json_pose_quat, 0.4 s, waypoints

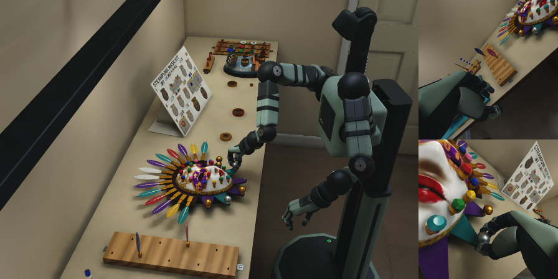R 460 -67 64, 2 1 -100, 50 -86 0, 18, tips 13 23 105, 21 53 106, 4 54 105, -8 36 47. L 353 439 240, 0 1 -100, -98 18 0, 27, tips 13 -20 104, 18 -58 105, 3 -59 105, -10 -59 102. Base. Camera 708 1356 1249, -8 -80 -59, -99 11 -1
{"right": {"position": [0.460, -0.067, 0.064], "rotation": [0.001, -0.965, -0.260, -0.009], "gripper": 0.018, "thumb": [0.013, 0.023, 0.105], "index": [0.021, 0.053, 0.106], "middle": [0.004, 0.054, 0.105], "ring": [-0.008, 0.036, 0.047]}, "left": {"position": [0.353, 0.439, 0.240], "rotation": [0.002, -0.640, 0.768, 0.002], "gripper": 0.027, "thumb": [0.013, -0.020, 0.104], "index": [0.018, -0.058, 0.105], "middle": [0.003, -0.059, 0.105], "ring": [-0.010, -0.059, 0.102]}, "base": [0.000, 0.000, 0.000]}

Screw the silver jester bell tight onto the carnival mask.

{"right": {"position": [0.460, -0.066, 0.065], "rotation": [0.004, -0.993, -0.116, -0.006], "gripper": 0.004, "thumb": [0.016, 0.039, 0.099], "index": [0.019, 0.042, 0.103], "middle": [0.004, 0.047, 0.102], "ring": [-0.008, 0.035, 0.048]}, "left": {"position": [0.353, 0.438, 0.240], "rotation": [0.001, -0.640, 0.768, 0.002], "gripper": 0.026, "thumb": [0.013, -0.019, 0.104], "index": [0.018, -0.059, 0.105], "ring": [-0.010, -0.059, 0.103]}, "base": [0.000, 0.000, 0.001]}
